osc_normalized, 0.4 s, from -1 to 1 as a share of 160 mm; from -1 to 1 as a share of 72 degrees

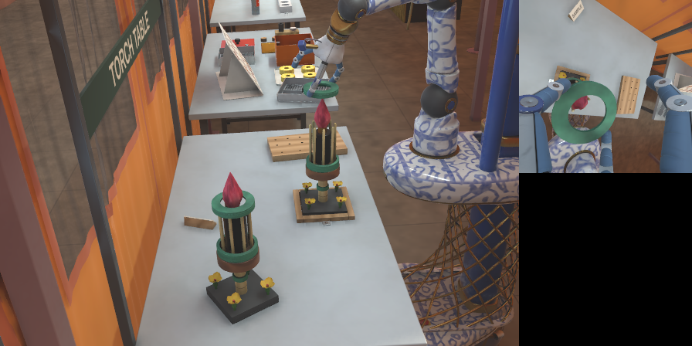R 465 108 423, 37 -31 -87, -24 -94 24, 118, tips 0 -64 147, 63 36 147, -55 34 148. Base. Camera 618 1648 985, 1 -87 -49, -100 2 -6

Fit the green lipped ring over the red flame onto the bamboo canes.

[-0.027, 0.020, -0.012, 0.002, -0.003, -0.011, -0.46, 0.000, 0.000, 0.000, 0.000, 0.000, 0.000, 0.000, 0.000, 0.000, 0.000, 0.000, 0.000]
